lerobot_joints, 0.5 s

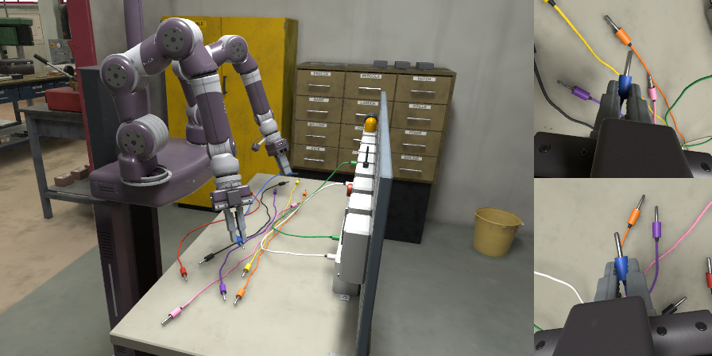R joints -8 -11 58 120 -98 20 160, 329 -226 117, 30 -29 -91, -82 -57 -8, 13. L joints 45 -17 76 100 77 22 -76, 324 340 103, 44 -8 -90, 59 -73 35, 13. Torso joints 716. Base. Camera 615 -1034 591, -24 91 -35, 96 27 2
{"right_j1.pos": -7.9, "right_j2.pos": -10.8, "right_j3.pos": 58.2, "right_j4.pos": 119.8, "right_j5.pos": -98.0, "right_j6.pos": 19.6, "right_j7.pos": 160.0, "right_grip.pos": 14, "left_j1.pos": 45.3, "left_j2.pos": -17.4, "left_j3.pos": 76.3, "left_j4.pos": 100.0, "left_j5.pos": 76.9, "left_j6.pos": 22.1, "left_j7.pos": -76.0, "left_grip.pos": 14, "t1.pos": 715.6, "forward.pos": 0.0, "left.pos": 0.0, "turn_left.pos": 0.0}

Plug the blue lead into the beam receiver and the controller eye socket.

{"right_j1.pos": -25.3, "right_j2.pos": -10.7, "right_j3.pos": 53.2, "right_j4.pos": 115.6, "right_j5.pos": -71.4, "right_j6.pos": 21.0, "right_j7.pos": 138.0, "right_grip.pos": 0, "left_j1.pos": 45.5, "left_j2.pos": -11.8, "left_j3.pos": 76.3, "left_j4.pos": 97.8, "left_j5.pos": 83.5, "left_j6.pos": 29.8, "left_j7.pos": -92.6, "left_grip.pos": 0, "t1.pos": 715.9, "forward.pos": 0.0, "left.pos": 0.0, "turn_left.pos": 0.0}
